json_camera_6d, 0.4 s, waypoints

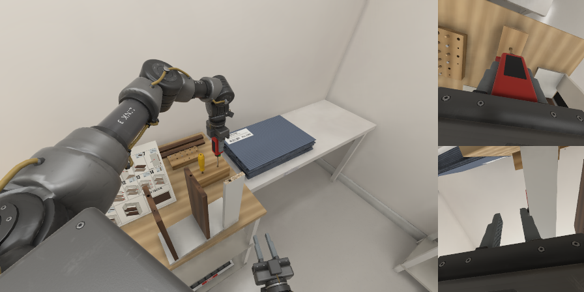R 146 317 629, -16 -65 74, -99 10 -12, 32. L -6 1 842, 1 74 67, 57 55 -61, 42. Base. Head 32 42. Camera 772, 0 -74 -67
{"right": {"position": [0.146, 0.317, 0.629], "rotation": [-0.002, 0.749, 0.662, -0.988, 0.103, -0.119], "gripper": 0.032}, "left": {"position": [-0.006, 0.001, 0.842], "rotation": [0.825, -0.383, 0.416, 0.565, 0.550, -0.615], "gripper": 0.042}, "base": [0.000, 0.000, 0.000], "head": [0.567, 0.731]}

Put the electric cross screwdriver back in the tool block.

{"right": {"position": [0.146, 0.317, 0.628], "rotation": [-0.002, 0.749, 0.663, -0.988, 0.103, -0.119], "gripper": 0.032}, "left": {"position": [-0.006, 0.005, 0.846], "rotation": [0.825, -0.377, 0.421, 0.565, 0.553, -0.613], "gripper": 0.033}, "base": [0.000, 0.000, 0.000], "head": [0.567, 0.731]}
